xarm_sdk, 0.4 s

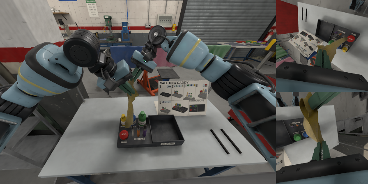R 508 -2 1221, -8 52 -85, 0 85 53, 6. L 395 8 1226, 21 -51 -83, -2 85 -53, 2. Base. Camera 99 -5 1454, 79 -4 -62, -5 -100 0
right.set_servo_cartesian([507.7, -1.6, 1220.8, 148.2, -3.7, -177.6])
right.set_gripper_position(44)
left.set_servo_cartesian([395.1, 8.2, 1225.6, -147.6, 9.8, -172.7])
left.set_gripper_position(18)
base.move(0.0, 0.0, 0.0)

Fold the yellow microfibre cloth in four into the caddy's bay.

right.set_servo_cartesian([508.1, -1.7, 1220.8, 148.2, -3.6, -177.6])
left.set_servo_cartesian([394.7, 8.2, 1225.6, -147.6, 9.8, -172.7])
left.set_gripper_position(24)
base.move(0.9, -67.5, 0.1)
